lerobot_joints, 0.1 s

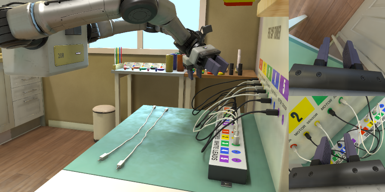R joints 104 -6 -116 78 55 -95 -52, 630 35 215, 73 -49 -48, -61 -78 -12, 30. L joints 106 55 -118 105 80 -86 -11, 518 378 137, 5 33 -94, 87 45 21, 30. Torso joints 382. Base. Camera 629 -912 323, -26 94 -22, 96 27 1
{"right_j1.pos": 103.9, "right_j2.pos": -5.9, "right_j3.pos": -116.5, "right_j4.pos": 77.7, "right_j5.pos": 55.1, "right_j6.pos": -95.2, "right_j7.pos": -52.2, "right_grip.pos": 32, "left_j1.pos": 105.7, "left_j2.pos": 55.2, "left_j3.pos": -117.9, "left_j4.pos": 104.7, "left_j5.pos": 79.7, "left_j6.pos": -85.8, "left_j7.pos": -11.4, "left_grip.pos": 32, "t1.pos": 381.9, "forward.pos": 0.0, "left.pos": 0.0, "turn_left.pos": 0.0}

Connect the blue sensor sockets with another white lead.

{"right_j1.pos": 104.0, "right_j2.pos": -5.7, "right_j3.pos": -116.5, "right_j4.pos": 77.9, "right_j5.pos": 55.0, "right_j6.pos": -95.1, "right_j7.pos": -52.3, "right_grip.pos": 32, "left_j1.pos": 105.7, "left_j2.pos": 55.0, "left_j3.pos": -117.9, "left_j4.pos": 104.7, "left_j5.pos": 79.7, "left_j6.pos": -85.8, "left_j7.pos": -11.3, "left_grip.pos": 32, "t1.pos": 381.9, "forward.pos": -1.9, "left.pos": -54.1, "turn_left.pos": 0.0}
